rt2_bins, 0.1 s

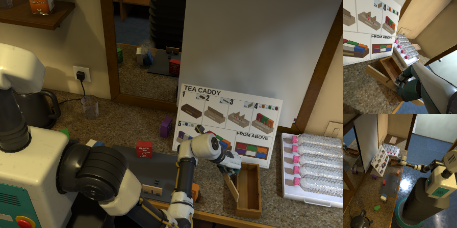R 422 -473 148, 0 -1 -100, 51 -86 1, 0, tips 15 39 124, 24 54 126, 6 54 125, -10 42 56, -22 42 51. Base. Camera -463 -433 1230, 72 14 -68, 22 -97 3

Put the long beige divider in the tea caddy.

0 132 116 128 128 127 115 255 128 128 128 128 128 128 128 128 128 128 128 128 128 128 128 128 128 128
